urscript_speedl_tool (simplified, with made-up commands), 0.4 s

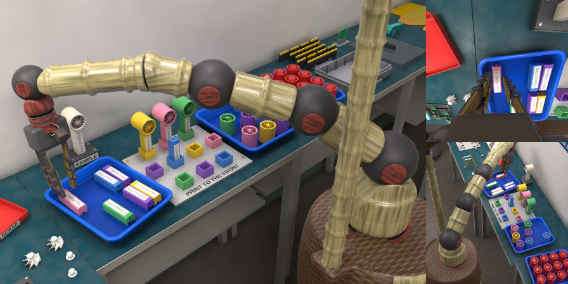R -386 796 945, 13 98 -12, 68 0 73, 30. Base. Camera 1660, -1 58 82, 100 1 0

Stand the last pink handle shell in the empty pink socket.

speedl(in_tool([0.005, -0.001, 0.026, 0.00, 0.00, 0.00]), a=5)
rq_move(198)
set_base([0.000, 0.000, 0.000])
